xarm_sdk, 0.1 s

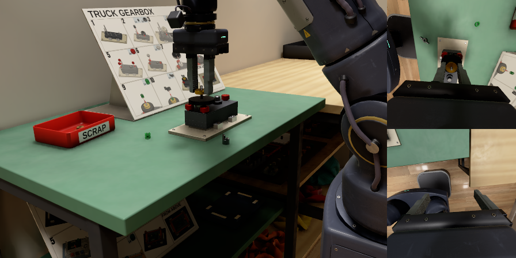R 266 -276 218, 0 0 -100, 0 -100 0, 110. L 468 67 97, 0 0 -100, 100 3 0, 28. Camera -22 703 263, 60 -74 -31, -78 -62 -3
right.set_servo_cartesian([266.2, -276.4, 217.5, -180.0, 0.1, 0.0])
right.set_gripper_position(850)
left.set_servo_cartesian([468.1, 67.3, 97.0, 179.9, -0.2, 92.0])
left.set_gripper_position(214)

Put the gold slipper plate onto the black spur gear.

left.set_servo_cartesian([468.0, 67.5, 94.2, 179.9, -0.2, 92.0])
left.set_gripper_position(150)
